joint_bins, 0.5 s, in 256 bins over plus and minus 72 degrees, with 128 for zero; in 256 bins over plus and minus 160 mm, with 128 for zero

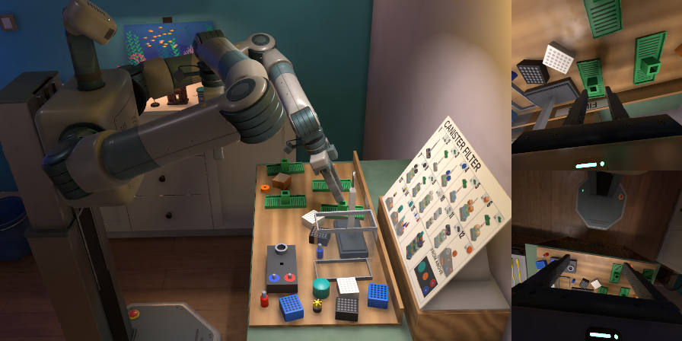R joints 110 14 -78 125 -64 92 -66, 362 11 1123, 0 0 -100, 0 100 0, 128. L joints 97 27 -113 101 67 -61 75, 697 103 882, 40 -6 -92, 14 99 0, 42. Torso joints 689. Base. Camera 513 -1119 1720, -5 85 -52, 100 2 -5

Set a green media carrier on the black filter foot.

128 128 128 128 128 128 128 255 128 127 128 126 129 128 127 83 128 128 128 128
